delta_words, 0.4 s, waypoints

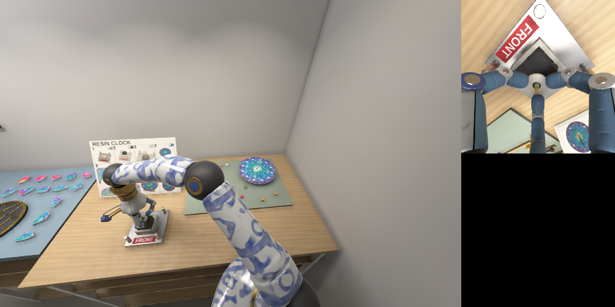R -366 620 323, 0 100 -7, -37 6 93, 25, tips 0 -22 132, 17 9 133, -18 10 132. Base. Camera 705, 0 64 77, 100 0 0

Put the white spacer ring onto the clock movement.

R down 3 tipaway 0 close 15t500503499i495498498m505497498 B500500500
